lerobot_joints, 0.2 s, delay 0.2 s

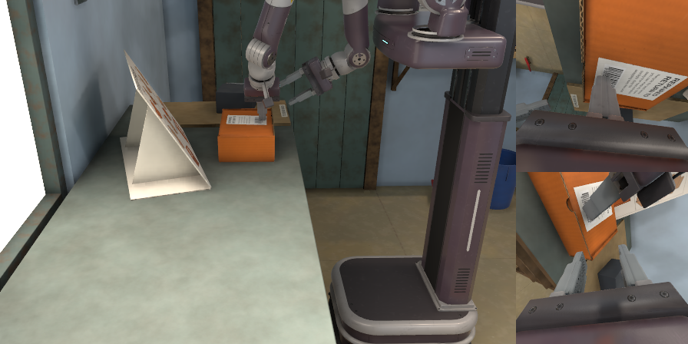R joints -53 49 36 109 53 -67 102, 402 -8 140, 86 -9 -51, 51 -3 86, 50. L joints -6 61 12 88 61 32 -141, 477 43 91, -1 -46 -89, 100 -2 -1, 0. Torso joints 819. Base. Camera 496 1470 574, 0 -91 -42, -100 1 -1
{"right_j1.pos": -53.1, "right_j2.pos": 49.4, "right_j3.pos": 35.5, "right_j4.pos": 108.7, "right_j5.pos": 53.3, "right_j6.pos": -67.0, "right_j7.pos": 101.6, "right_grip.pos": 53, "left_j1.pos": -5.9, "left_j2.pos": 61.0, "left_j3.pos": 11.8, "left_j4.pos": 88.2, "left_j5.pos": 60.9, "left_j6.pos": 31.9, "left_j7.pos": -141.1, "left_grip.pos": 0, "t1.pos": 819.5, "forward.pos": 0.0, "left.pos": 0.0, "turn_left.pos": 0.0}

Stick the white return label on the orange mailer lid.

{"right_j1.pos": -35.6, "right_j2.pos": 39.0, "right_j3.pos": 37.6, "right_j4.pos": 119.6, "right_j5.pos": 28.6, "right_j6.pos": -64.6, "right_j7.pos": 97.2, "right_grip.pos": 82, "left_j1.pos": -2.5, "left_j2.pos": 48.0, "left_j3.pos": 7.6, "left_j4.pos": 98.3, "left_j5.pos": 40.8, "left_j6.pos": 31.8, "left_j7.pos": -124.3, "left_grip.pos": 71, "t1.pos": 819.5, "forward.pos": 0.0, "left.pos": 0.0, "turn_left.pos": 0.0}
